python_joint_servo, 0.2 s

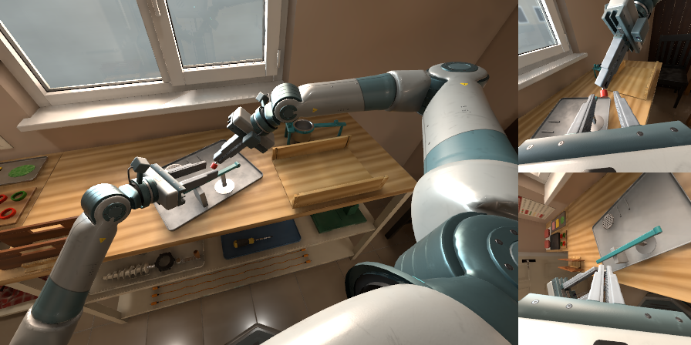R joints 91 61 -98 123 -98 38 92, 590 -166 240, 37 60 -70, -30 -64 -71, 5. L joints 34 17 -41 117 -125 57 -10, 573 -121 226, 32 -88 -34, -94 -34 0, 42. Torso joints 750. Base. Camera 125 -41 675, 59 -33 -73, -49 -87 0
right.servo_j([1.588, 1.073, -1.716, 2.152, -1.717, 0.668, 1.602])
right.gripper.move(0.005)
left.servo_j([0.596, 0.293, -0.717, 2.043, -2.179, 1.003, -0.181])
left.gripper.move(0.042)
torso.move(0.750)
base.move(0.000, 0.000, 0.000)

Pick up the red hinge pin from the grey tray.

right.gripper.move(0.000)
left.servo_j([0.597, 0.270, -0.729, 2.018, -2.199, 0.995, -0.187])
